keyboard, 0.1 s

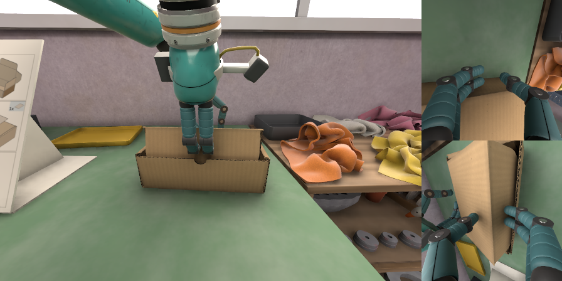R -12 91 265, 5 88 48, -6 48 -88, 44, tips 0 -32 145, 12 29 147, -12 29 147. L 5 134 423, 40 91 7, 91 -40 1, 26, tips 0 23 145, 12 -21 147, -12 -20 147. Base. Head 0 22. Camera 1050, 0 37 93, 100 0 0

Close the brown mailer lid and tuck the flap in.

R> f2 s2 k4 x1
